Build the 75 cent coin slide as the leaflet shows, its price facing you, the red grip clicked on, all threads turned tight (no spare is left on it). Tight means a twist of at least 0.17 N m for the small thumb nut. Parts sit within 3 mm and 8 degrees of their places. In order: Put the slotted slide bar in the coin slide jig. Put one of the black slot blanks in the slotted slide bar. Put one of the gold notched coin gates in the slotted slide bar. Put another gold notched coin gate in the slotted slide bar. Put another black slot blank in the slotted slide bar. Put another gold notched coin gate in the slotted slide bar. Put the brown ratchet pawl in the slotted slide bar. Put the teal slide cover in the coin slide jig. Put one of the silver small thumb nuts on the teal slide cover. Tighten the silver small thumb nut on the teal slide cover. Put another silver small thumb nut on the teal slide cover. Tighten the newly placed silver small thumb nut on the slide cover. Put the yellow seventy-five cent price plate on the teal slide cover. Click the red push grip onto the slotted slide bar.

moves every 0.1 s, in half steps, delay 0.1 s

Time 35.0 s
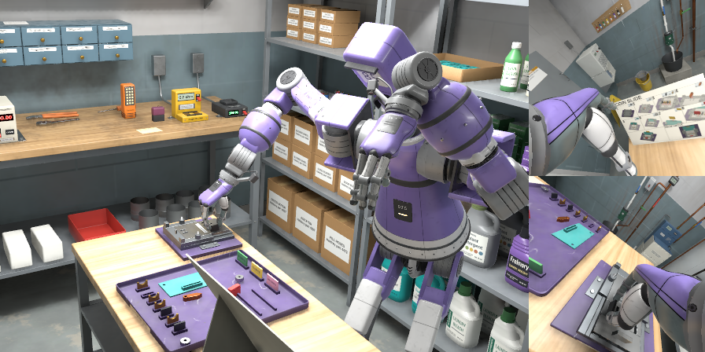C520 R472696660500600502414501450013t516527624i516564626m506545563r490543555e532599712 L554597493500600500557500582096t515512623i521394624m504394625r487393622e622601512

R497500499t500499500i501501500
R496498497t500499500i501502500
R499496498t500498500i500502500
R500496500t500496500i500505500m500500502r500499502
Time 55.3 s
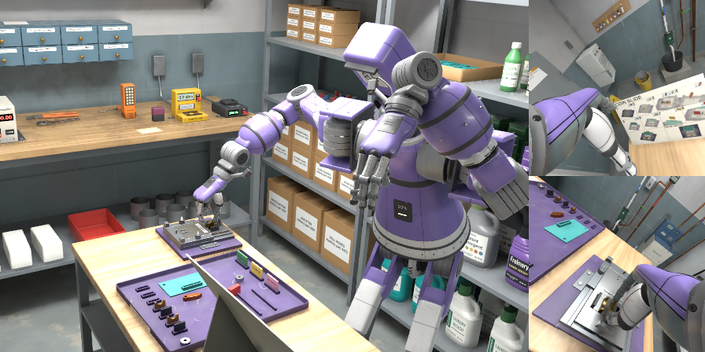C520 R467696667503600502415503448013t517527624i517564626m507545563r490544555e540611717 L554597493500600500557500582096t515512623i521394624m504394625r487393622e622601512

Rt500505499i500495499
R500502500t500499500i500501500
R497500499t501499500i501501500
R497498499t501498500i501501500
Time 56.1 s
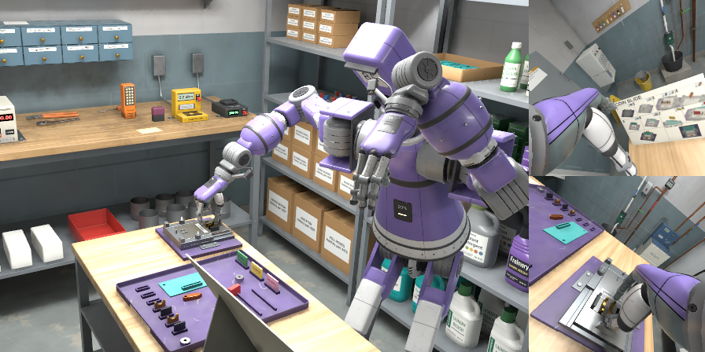C520 R467696667500600500415500448020t517522624i517570626m507545564r490543557e541612717 L554597493500600500557500582096t515512623i521394624m504394625r487393622e622601512

Rt498498500i498501499m500499507r500499505
Rm499500505r500499505
Rt497497500i499500500m499501504r500499504
Rr500499503
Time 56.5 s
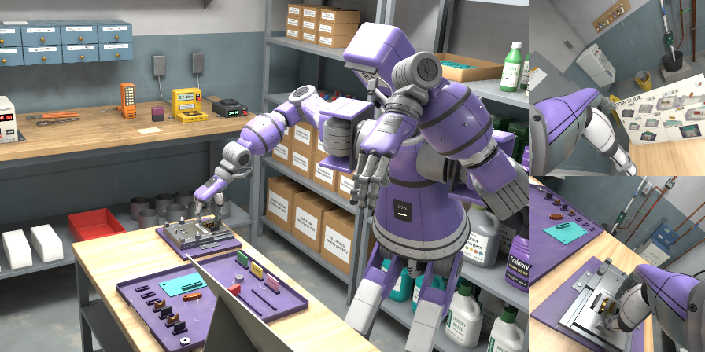C520 R467696667500600500415500448021t516522624i515572625m506543573r490541564e541612717 L554597493500600500557500582096t515512623i521394624m504394625r487393622e622601512

R501488497
R501466493t499497501
R495458466t500499501e497496499
R490468423t501502500e468520492
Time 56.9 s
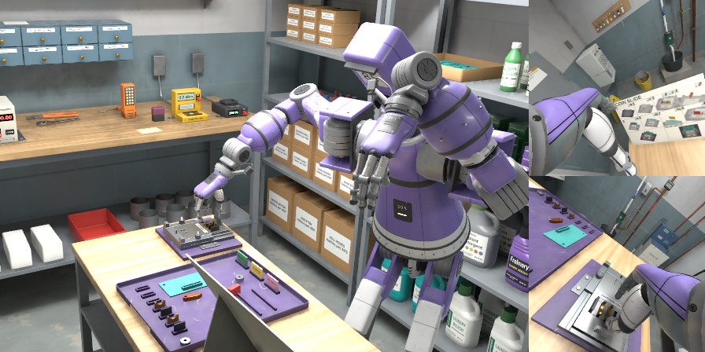C520 R467690665500600500414500448024t514519625i515572626m506544574r490541566e541610717 L554597493500600500557500582096t515512623i521394624m504394625r487393622e622601512

R482482389e437538482
R480494378e421544473
R481502375t501498500i500502500
R483504379
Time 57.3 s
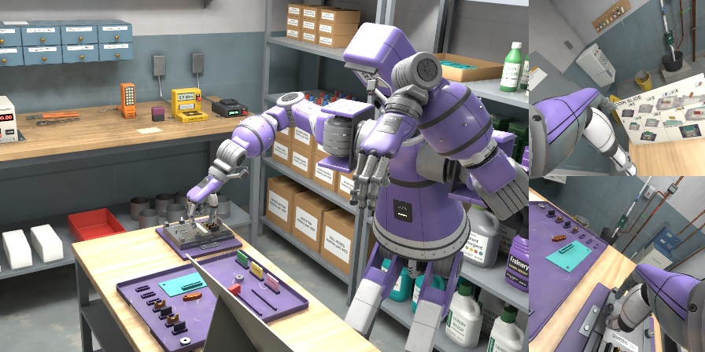C520 R463688644501600500415501448022t515521624i515572626m506544574r490541566e531617714 L554597493500600500557500582096t515512623i521394624m504394625r487393622e622601512

R483506375499498503500
R481506375
R483506379
R482506377
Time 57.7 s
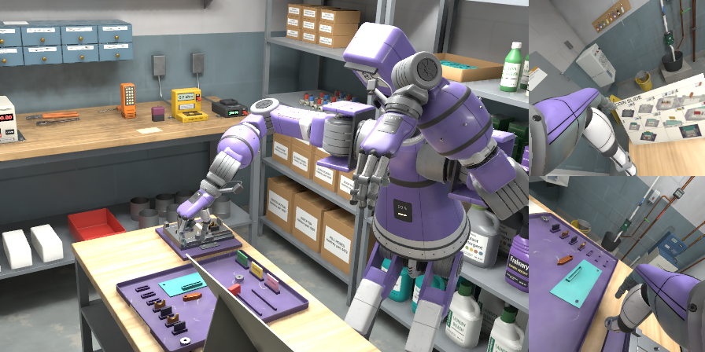C520 R460690618500600500415500447025t515519624i515574626m506544574r490541566e510620701 L554597493500600500557500582096t515512623i521394624m504394625r487393622e622601512

R483506379
R483506379
R482506377
R483506379e449488384
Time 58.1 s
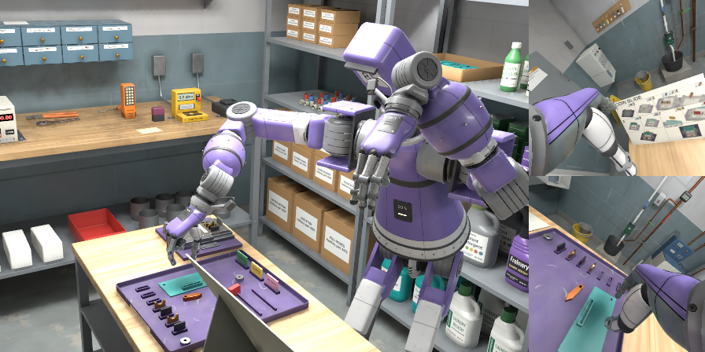C520 R455691590500600500415500448025t515519624i515574626m506544574r490541566e489618673 L554597493500600500557500582096t515512623i521394624m504394625r487393622e622601512

R485506378498498501500e459484376
R482504382
R485508394
R487508411
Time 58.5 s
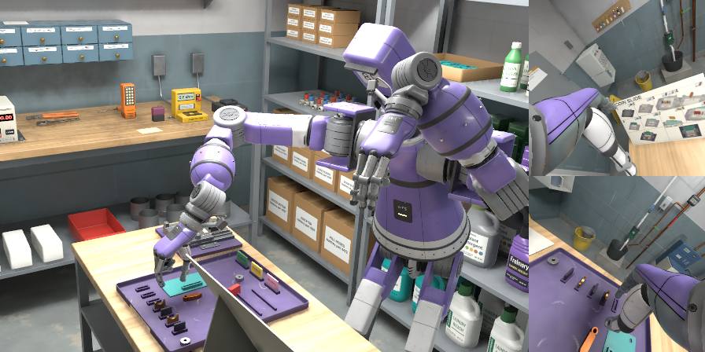C520 R452692568500600500415500447025t515519624i515574626m506544574r490541566e483616654 L554597493500600500557500582096t515512623i521394624m504394625r487393622e622601512

R491514439
R496518463
R498518485
hold
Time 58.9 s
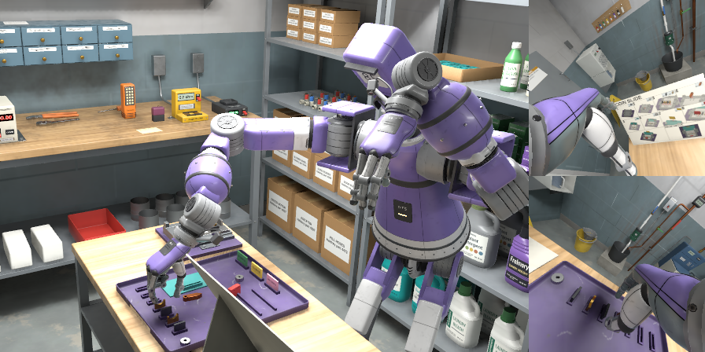C520 R451695556500600500415500447025t515519624i515574626m506544574r490541566e482617639 L554597493500600500557500582096t515512623i521394624m504394625r487393622e622601512

R500502500
hold
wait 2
R500516500500498500500
R500530500502498499500
